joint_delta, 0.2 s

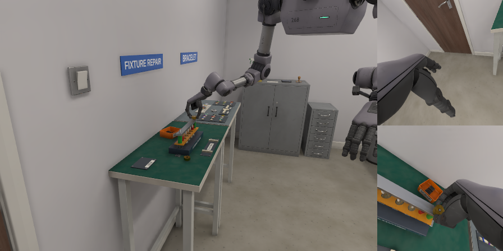R joints -19 15 100 -22 -66 73, 336 -436 120, 0 0 -100, 50 -86 0, 22, tips 13 28 124, 22 65 125, 5 66 125, -12 42 56, -28 40 51. L joints -20 22 121 13 -63 12, 382 348 206, 0 0 -100, -100 0 0, 96, tips 15 12 123, 26 -105 124, 5 -106 125, -16 -106 122, -40 -102 103. Torso joints 680. Base. Camera 1158 557 476, -59 -75 -30, -79 62 1

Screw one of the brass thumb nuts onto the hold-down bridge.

R500500501501496498485t506514496i499493498m500492497r500500500l500500500 L500501500500500500500 B500500500
